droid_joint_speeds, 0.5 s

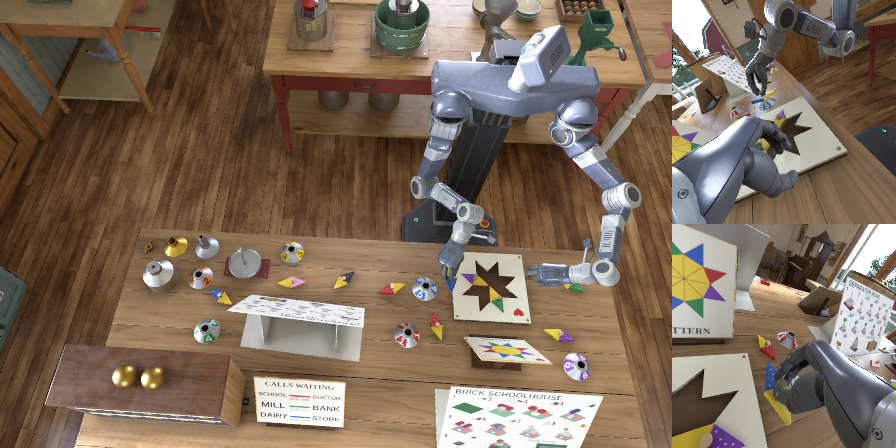R joints 13 18 -37 107 -23 -86 62, 525 -151 102, 28 12 -95, 78 -61 15, 7, tips 15 35 124, 24 57 125, 6 57 125, -10 43 56, -22 42 51. L joints 41 66 -79 60 114 -85 -71, 494 150 93, -26 -18 -95, -4 98 -18, 32, tips 15 -23 124, 24 -70 125, 6 -71 125, -10 -41 66, -22 -40 58. Torso joints 580. Base. Camera 1218 -501 1664, -49 -4 -87, -7 100 -1

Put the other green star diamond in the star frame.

[-0.88, 0.72, 0.03, -1.06, -0.09, -0.55, 1.15, 1.00, 0.000, 0.000, 0.000, 0.000, 0.000, 0.000, 0.000, 0.000, 0.000, 0.000, 0.000, 0.000, 0.000, 0.000, 0.000, 0.27, 0.04, 0.03, -0.46, 0.04, -0.34, -0.37, 0.67, 0.000, 0.000, 0.000, 0.000, 0.000, 0.000, 0.000, 0.000, 0.000, 0.000, 0.000, 0.000, 0.001, 0.001, 0.002, 0.001, 0.000, 0.000, 0.000]
